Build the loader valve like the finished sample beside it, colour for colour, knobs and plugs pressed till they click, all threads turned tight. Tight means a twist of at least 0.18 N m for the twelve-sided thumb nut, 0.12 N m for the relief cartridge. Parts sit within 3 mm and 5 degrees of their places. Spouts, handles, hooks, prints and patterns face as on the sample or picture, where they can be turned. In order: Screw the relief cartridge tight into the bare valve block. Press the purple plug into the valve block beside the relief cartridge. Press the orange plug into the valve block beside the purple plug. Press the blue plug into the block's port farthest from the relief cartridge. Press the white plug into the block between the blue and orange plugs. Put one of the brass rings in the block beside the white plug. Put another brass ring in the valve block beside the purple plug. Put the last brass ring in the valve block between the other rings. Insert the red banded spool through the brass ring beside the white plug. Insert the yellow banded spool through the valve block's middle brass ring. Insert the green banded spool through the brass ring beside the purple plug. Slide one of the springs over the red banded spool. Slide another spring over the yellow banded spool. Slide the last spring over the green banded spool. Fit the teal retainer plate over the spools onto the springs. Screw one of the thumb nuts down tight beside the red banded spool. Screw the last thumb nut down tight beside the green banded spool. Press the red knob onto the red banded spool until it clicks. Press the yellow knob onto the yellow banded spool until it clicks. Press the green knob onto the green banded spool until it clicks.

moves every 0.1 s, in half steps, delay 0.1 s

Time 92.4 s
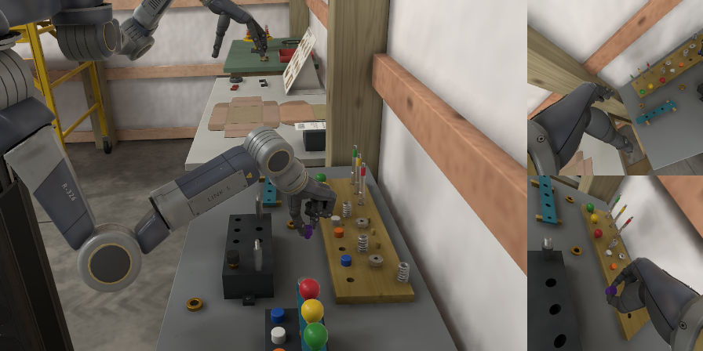C526 R513625455501600500571499571006t515533624i515562625m507544564r490542556l478542551e436603401 L481556551500600500400500500096t515512623i521394624m504394625r487393622l472396602e404551589

R394482470
R394484472
R396492472
R406502474
R436518482
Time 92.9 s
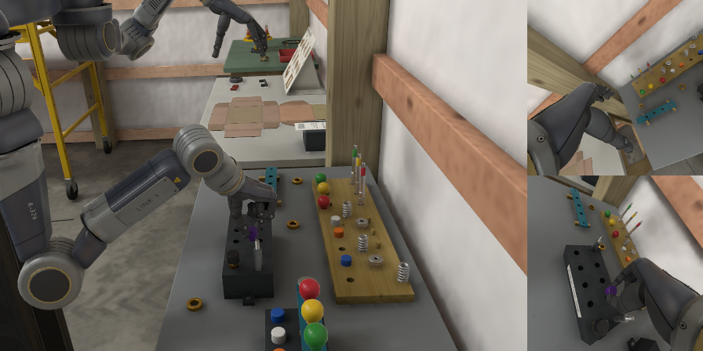C526 R486621447501600500571499571006t515533624i515562625m507545563r490542556l478542551e411611403 L481556551500600500400500500096t515512623i521394624m504394625r487393622l472396602e405551589

R468528490
R488522496
hold
hold
hold
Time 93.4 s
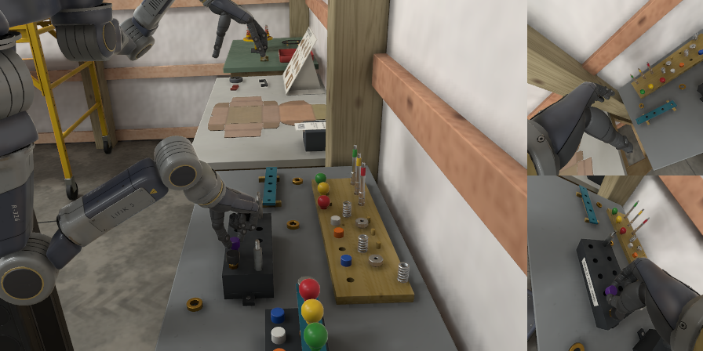C526 R480626446500600500571500571006t515533624i515562625m507545563r490542556l478542551e399612408 L481556551500600500400500500096t515512623i521394624m504394625r487393622l472396602e405551589

hold
hold
hold
hold
R498502496t503534484i506467483r500501500
R498506496t504535483i507465482
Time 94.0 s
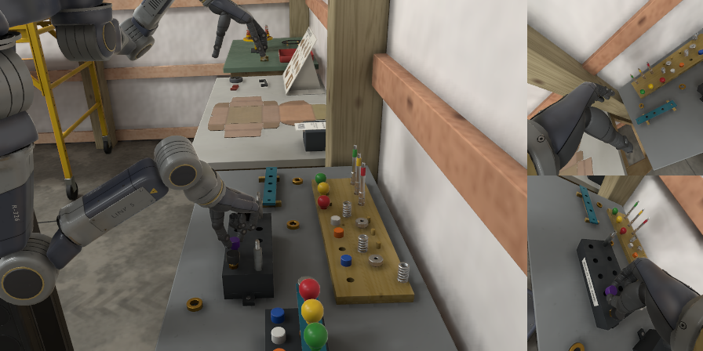C526 R480626446500600500571500571006t515533624i515562625m507545563r490542556l478542551e399612408 L481556551500600500400500500096t515512623i521394624m504394625r487393622l472396602e405551589

R498510496t504536483i507465481
R498510498
R498510498
R498510498
R498510498
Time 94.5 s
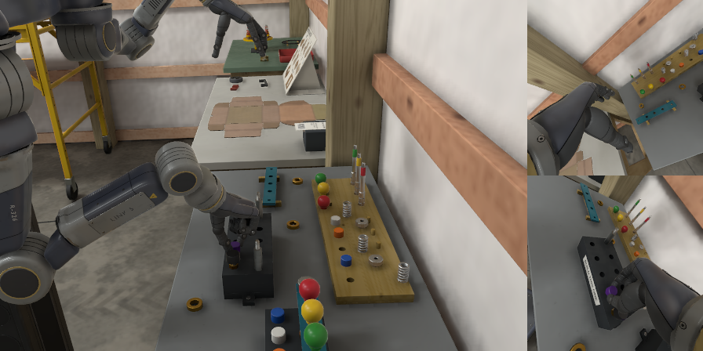C526 R480629445500600500571500571006t514533624i515562625m507545563r490543556l478542551e397612408 L481556551500600500400500500096t515512623i521394624m504394625r487393622l472396602e405551589

R498510498
R498510498
R498512498
R498516498
R498520496
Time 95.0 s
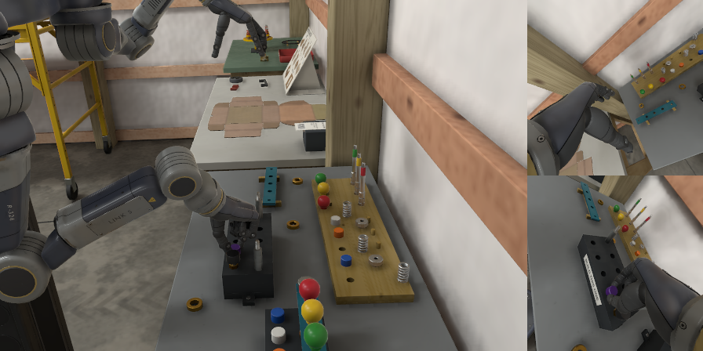C526 R480630445501600500571499571006t514533624i515562625m507545563r490543556l478542551e396612409 L481556551500600500400500500096t515512623i521394624m504394625r487393622l472396602e405551589

R498524496
R498526496
R498530496
R498534496
R498540496
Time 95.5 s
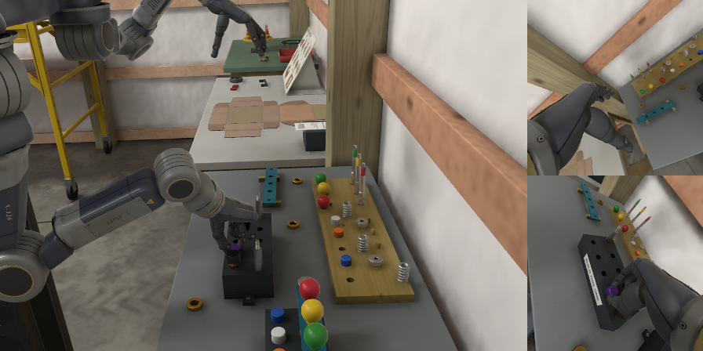C526 R479631445502600501571498571005t513533624i516561625m507545563r490543556l478542551e395612409 L480556551500600500400500500096t515512623i521394624m504394625r487393622l472396602e405551589

R500544496
R502502498500500502500
hold
hold
Ri507467483m500501499
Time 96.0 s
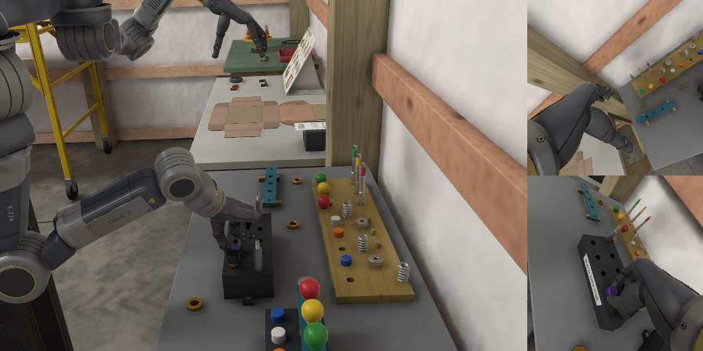C526 R480630445501600501571499571006t514532624i516561625m507545563r490543556l478542551e395612409 L481556551500600500400500500096t515512623i521394624m504394625r487393622l472396602e405551589

R500504498500500500500
hold
R500504496500500502500
R498500496
R498496498
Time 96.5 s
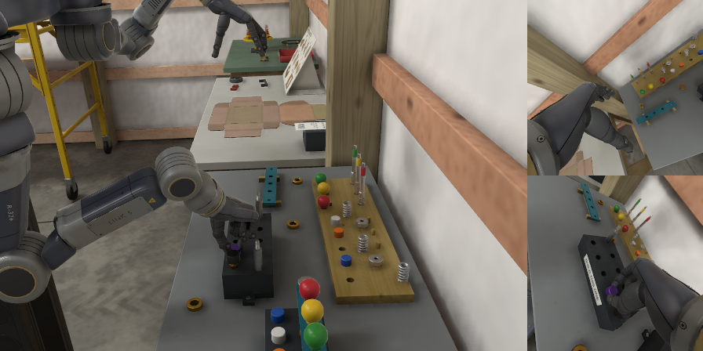C526 R479630445501600500571499571006t514533624i515562625m507546562r490543556l478542551e396612409 L481556551500600500400500500096t515512623i521394624m504394625r487393622l472396602e405551589

hold
R498496498500500500500
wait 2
R500498498t504528488i505473488
Rt501510497i501490497
Rt500499500i500501500
R498500498t500498500i500502500 L498500498
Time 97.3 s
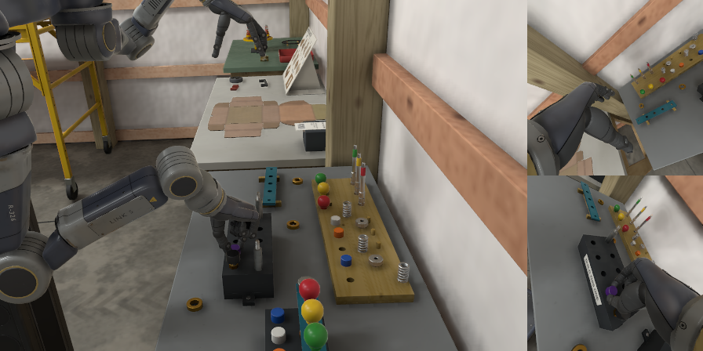C526 R480630445500600500571500571008t514532624i515563625m507546562r490543556l478542551e396612409 L481556551500600500400500500096t515512623i521394624m504394625r487393622l472396602e405551589

Rt500498500i500503500
Rt500497500i500504500
Rt501494500i500505500m500499505r500498503l500498503
Rt501495500i500502500m500499506r500497504l500499503
Rt501498500i500501500m499500506r500498506l501498505
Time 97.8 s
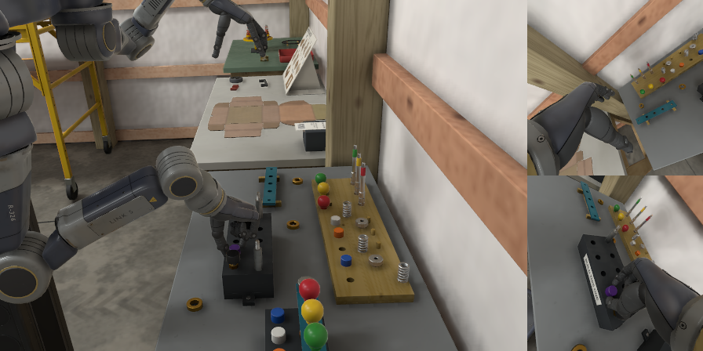C526 R480630445500600500571500571016t514526624i515568625m507545565r490541558l478541552e396612409 L481556551500600500400500500096t515512623i521394624m504394625r487393622l472396602e405551589

Rm499500506l501499503
R502488500t501499500i500502500m500500502l500500502
R510468504m500500502r500500502l500500502
R534464514500498500500t500499500m500500502r500500502
R566476530500494500500r500500502l500500502
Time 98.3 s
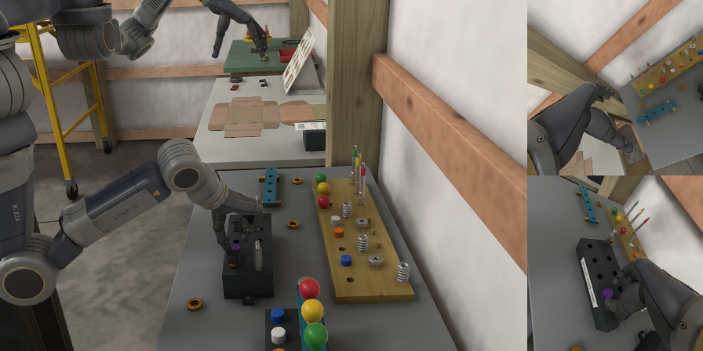C526 R482626446500600500570500571019t515524624i515570625m506544571r490540564l478540557e399612407 L481556551500600500400500500096t515512623i521394624m504394625r487393622l472396602e405551589

R588492544500492500500m500500502r500500502
R596502548500494500500l501500501
R598506548502494500500m500499501
R596508548502494500500
R596510548502494500500l500499501
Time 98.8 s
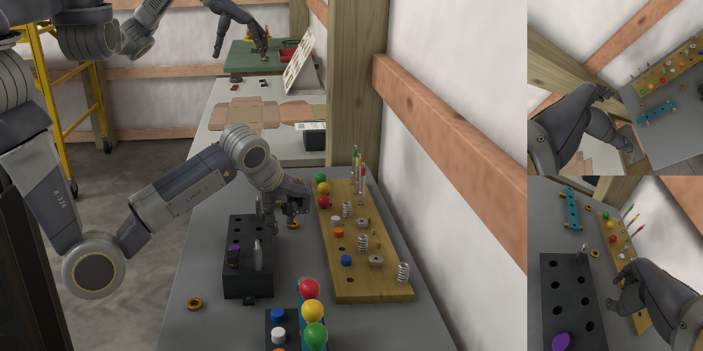C526 R506625459499600500566501575019t515524624i515571625m506544574r490540566l479540559e428606401 L481556551500600500400500500096t515512623i521394624m504394625r487393622l472396602e405551589

R596514548502494498500
R594518546500494498500
R590526544500494498500
R568532534502496498500
R536536518
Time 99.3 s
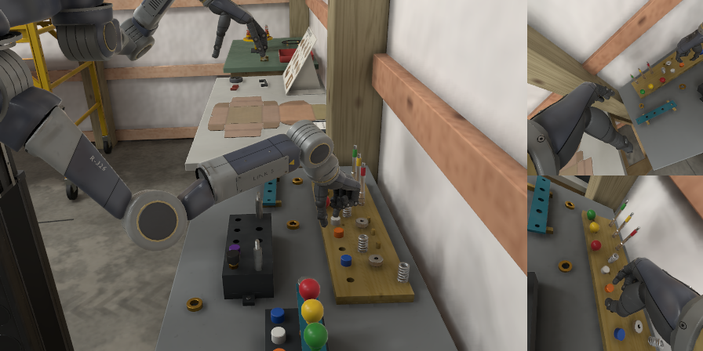C526 R532630472498600499561502579018t515524624i515571625m506543574r490540566l478539560e452592409 L481556551500600500400500500096t515512623i521394624m504394625r487393622l472396602e404551589

R512530504
R502516498
hold
hold
hold
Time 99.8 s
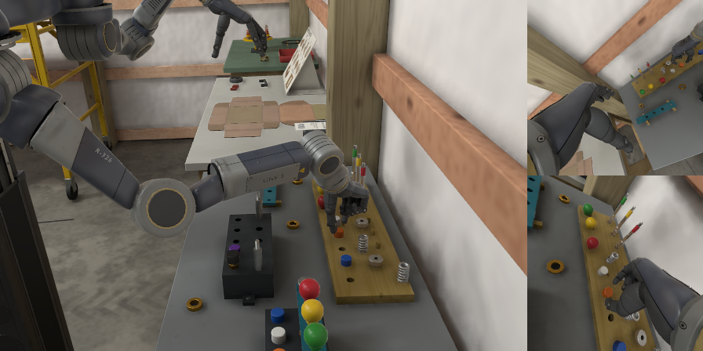C526 R535635473499600500561501579018t515524624i515571625m506543574r490540566l478539560e455589413 L481556551500600500400500500096t515512623i521394624m504394625r487393622l472396602e404551589

hold
hold
hold
R496508498500498500500
R496518498500498498500t500504500i499497500
R496518498i499496500
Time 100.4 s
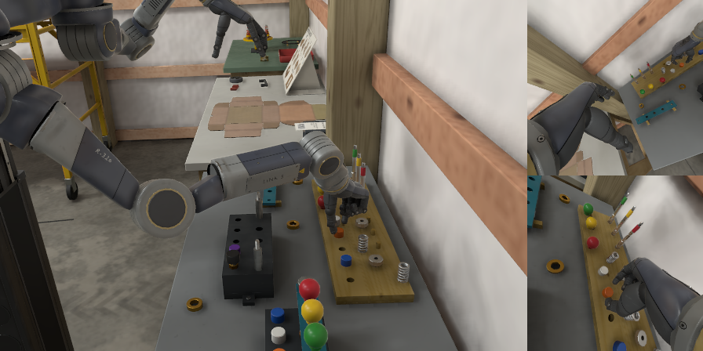C526 R535636473499600500561501579018t515524624i515571625m506543574r490540566l478539560e455589413 L481556551500600500400500500096t515512623i521394624m504394625r487393622l472396602e404551589

R498512498t500504500i500495500
R498504498t500504500i500495500
Rt500504500i500495500
Rt500504500i500495500
Rt500499500i500499500
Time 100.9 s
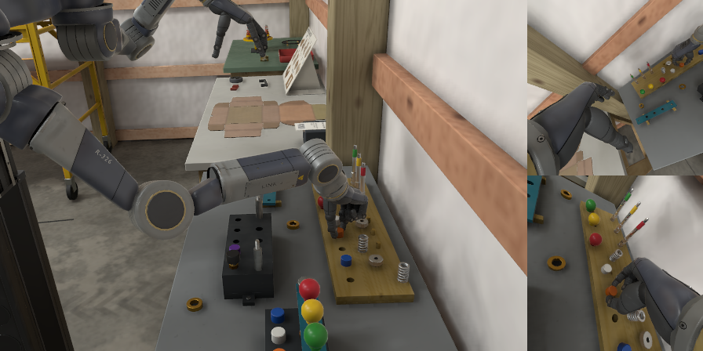C526 R535639473500600500561500580009t515530624i515565626m506543574r490540566l478539560e454590413 L481556551500600500400500500096t515512623i521394624m504394625r487393622l472396602e404551589

Rt501509498i502490497m500500499r500500499l501500499
Rt502519494i504481493m500500497r500500497l501500497
Rt503526490i505475489
Rm500500497r500500497l501500497
Rt503526490i505475490m500500497r500500497l501501497
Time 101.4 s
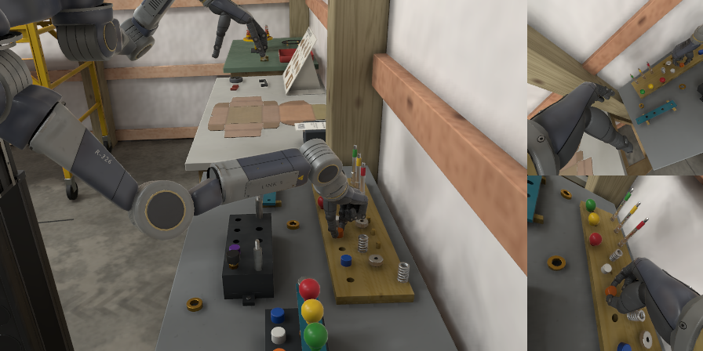C526 R535639473500600500561500580006t515532624i516562625m506543571r490540564l479539557e454590413 L481556551500600500400500500096t515512623i521394624m504394625r487393622l472396602e404551589

Rm500500497
R498494498m500500497r500500497l500500498
R496476498m500500497l500500498
R488454494m500500497r500501497l500500498
R458448486
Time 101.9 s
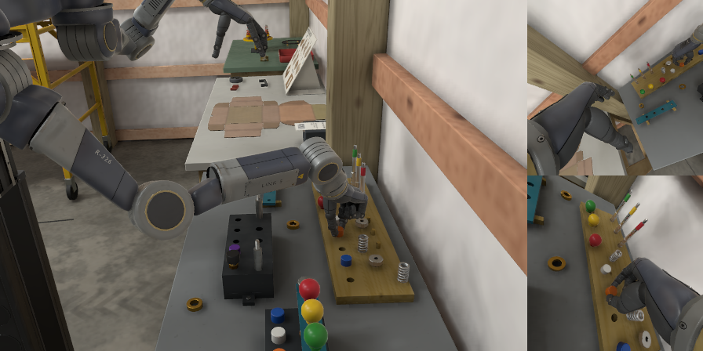C526 R535637473500600500560500580006t515532624i515562625m507544567r490540559l479540554e454589413 L481556551500600500400500500096t515512623i521394624m504394625r487393622l472396602e404551589

R426452476m500501497r500501498l500501499e458536462
R406462468e444546460
R398470466
R394476466m500501499r500501499l500501499
R394478468
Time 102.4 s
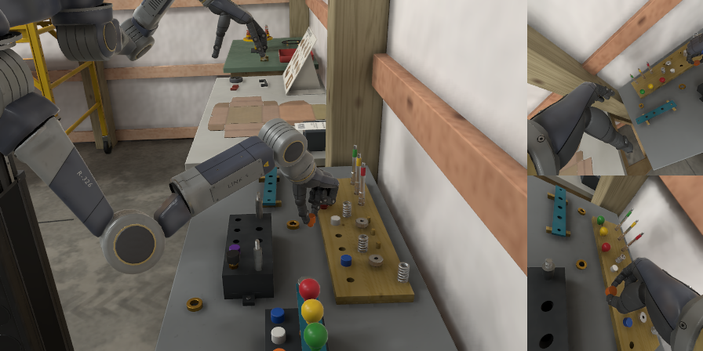C526 R516626467500600500561500580006t515532624i515562625m507545563r490541557l478541552e441600404 L481556551500600500400500500096t515512623i521394624m504394625r487393622l472396602e404551589

R396482468
R396484466r499502499
R398492466
R406502470
R434516480
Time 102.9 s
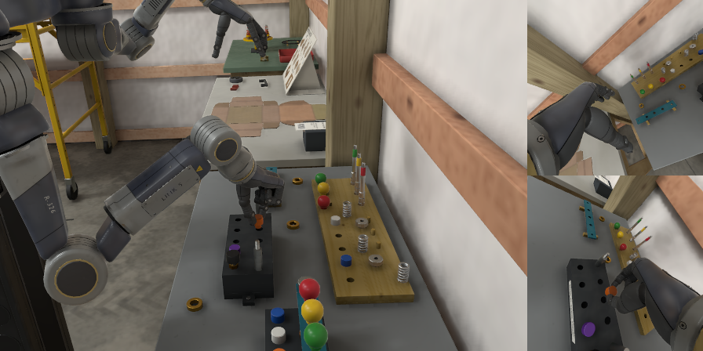C526 R488621459501600500561499579007t515532624i515562625m507545562r490543556l478542551e418610402 L481556551500600500400500500096t515512623i521394624m504394625r487393622l472396602e405551589

R466528490
R488522496
hold
hold
hold
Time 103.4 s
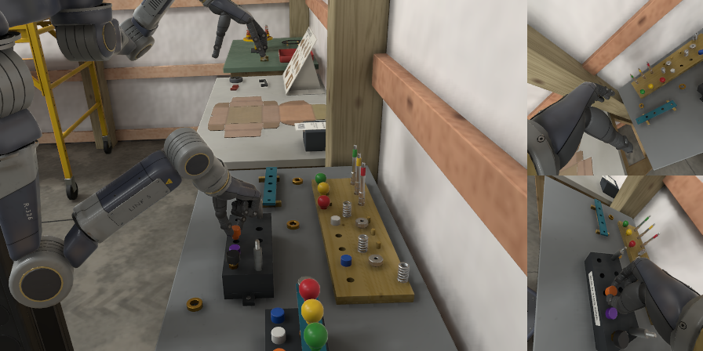C526 R479625456500600500561500580007t515532624i515562625m507545562r490543556l478542551e406612405 L481556551500600500400500500096t515512623i521394624m504394625r487393622l472396602e405551589

hold
hold
hold
hold
R498502498t505533485i506468484
R498506498t505535484i506466483
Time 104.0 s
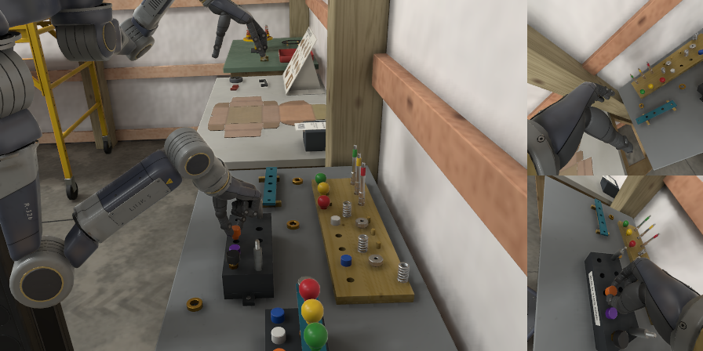C526 R479625456500600500561500580007t515532624i516562625m507545562r490543556l478542551e406612405 L481556551500600500400500500096t515512623i521394624m504394625r487393622l472396602e405551589

R498510500t505535483
R498510500i506466482
R498510498
R498510498
R498512498
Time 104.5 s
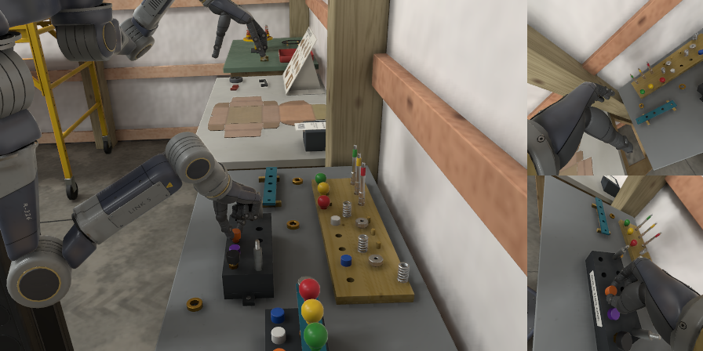C526 R479628456500600500560500580006t515533624i516562625m507545562r490543556l478542551e404612406 L481556551500600500400500500096t515512623i521394624m504394625r487393622l472396602e405551589

R498512498
R498510498
R498510498
R498516498
R498520498
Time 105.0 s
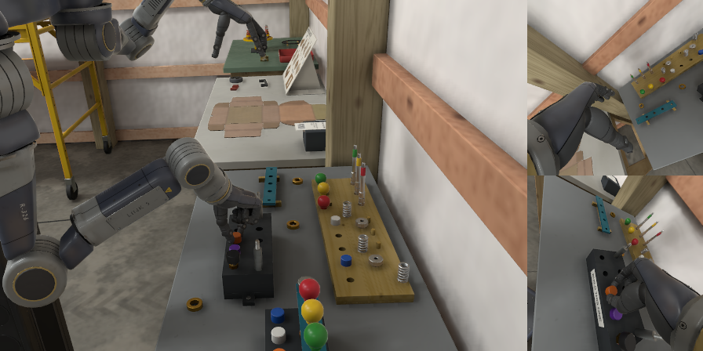C526 R479630456500600500561500580006t515533624i516562625m507545562r490543556l478542551e403612406 L481556551500600500400500500096t515512623i521394624m504394625r487393622l472396602e405551589

R498524498
R498528498
R498532496
R498536496
R498540498
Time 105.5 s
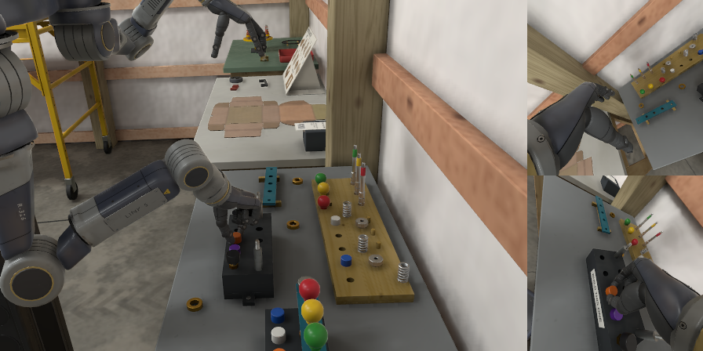C526 R480630456501600501561499580006t515532623i516561625m507545562r490543556l478542551e402612406 L480556551500600500400500500096t515512623i521394624m504394625r487393622l472396602e405551589

R498542498
R502500498500500500500
hold
L504500498
hold
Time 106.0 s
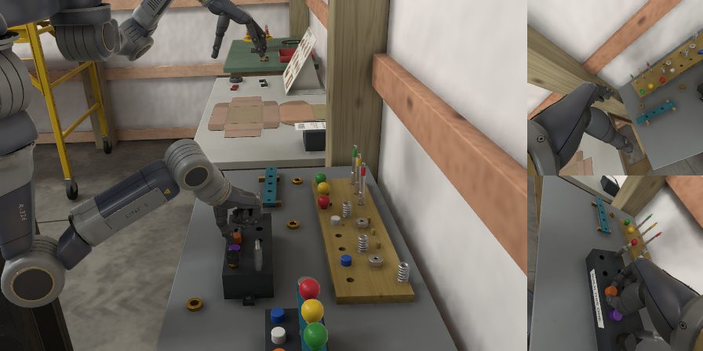C526 R480630457502600501561499580007t515531624i516560625m507545562r490543556l478542551e402612406 L481556551500600500400500500096t515512623i521394624m504394625r487393622l472396602e405551589

hold
hold
R502500498
R502496498
hold
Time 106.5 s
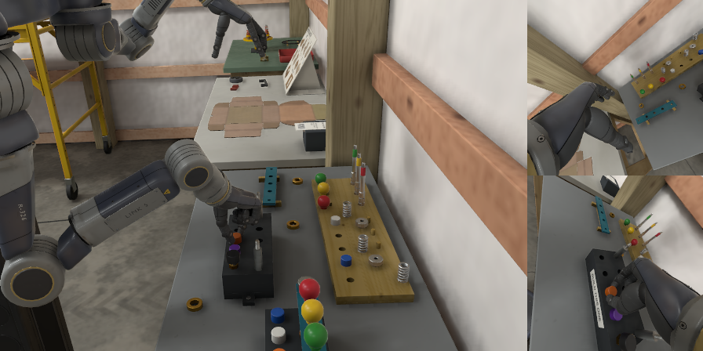C526 R480630456501600501561499580007t515531624i516560625m507545562r490543556l478542551e402612406 L481556551500600500400500500096t515512623i521394624m504394625r487393622l472396602e405551589

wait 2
Rt501519494i502482494
R502498498t500499500i500499500
R502500498t500499500i500501500
Rt501498500i501503500
Rt500498500i500504500
Rt500496500i500505500m500499503r500499502l500499501
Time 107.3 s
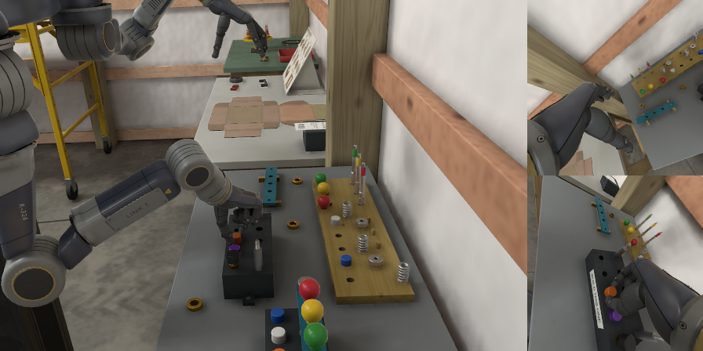C526 R480630457502600501561498580011t516528624i516562625m507545562r490543556l478542551e402612406 L481556551500600500400500500096t515512623i521394624m504394625r487393622l472396602e405551589

Rt499496500i499504500m500499506r501496503l501497503
Rt499498500r500499505l501498505
R498494498t499499500i499503500m500500506r500499504
R500478498t500499500m500500502r500501505l500500502
R510462496500498500500m500500502l500501503
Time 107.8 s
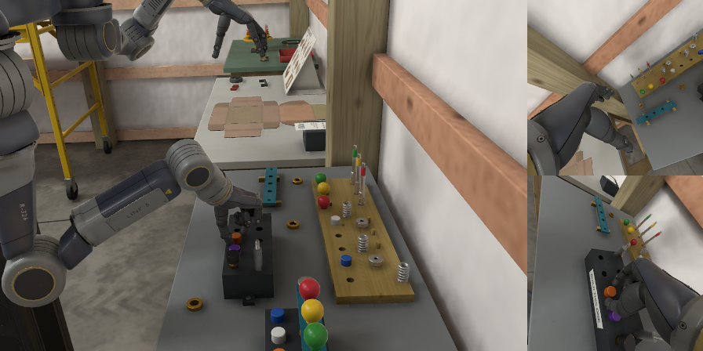C526 R480630456502600501561498579017t515524624i515568625m507544569r490541561l479539555e402612406 L481556551500600500400500500096t515512623i521394624m504394625r487393622l472396602e405551589

R542464490500496502500i500501500m500500502r500500502
R576478486500494502500r500500502l500500502
R594492482500494500500m499500502
R600502480500494500500m499500502r500500502l501500501
R600506482500494500500m500500502r500499501l501500501
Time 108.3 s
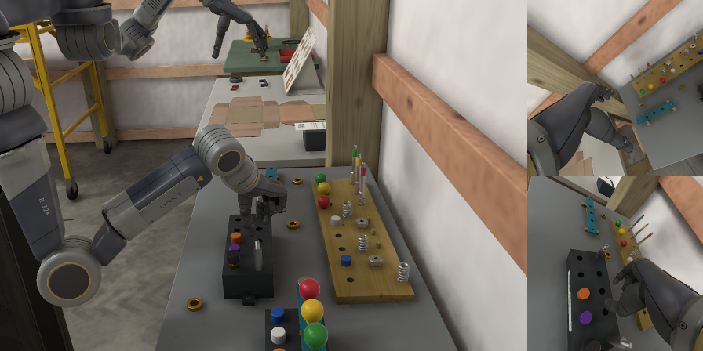C526 R495623454501600500558499582019t515523624i515571625m506544572r490541565l478539559e421609401 L481556551500600500400500500096t515512623i521394624m504394625r487393622l472396602e405551589

R598508482500494500500
R596510482502494498500m500500501
R596514482502494498500
R592522482500494500500
R580530484500494500500
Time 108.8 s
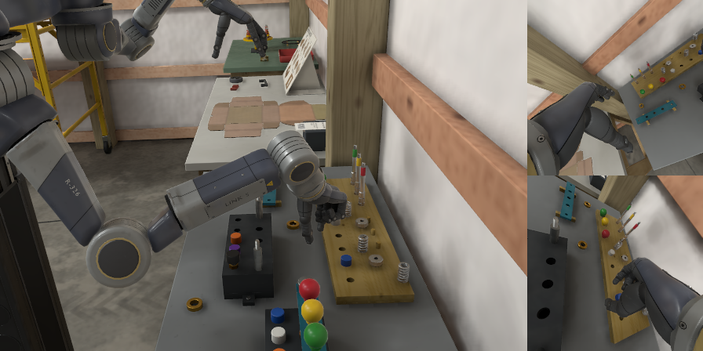C526 R522626450500600501553500585019t515523624i515571625m506544574r490540566l479539559e443598399 L481556551500600500400500500096t515512623i521394624m504394625r487393622l472396602e404551589

R550534488500496498500
R520534494
R504522496
hold
hold
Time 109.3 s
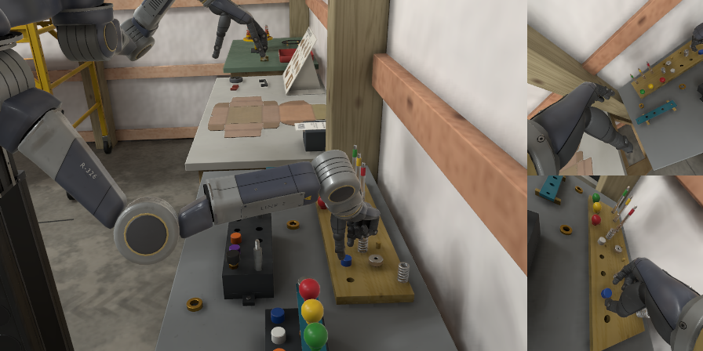C526 R535634447499600500550500587019t515523624i515571625m506544574r490540566l479539559e452591401 L481556551500600500400500500096t515512623i521394624m504394625r487393622l472396602e404551589

hold
hold
hold
hold
R496514498
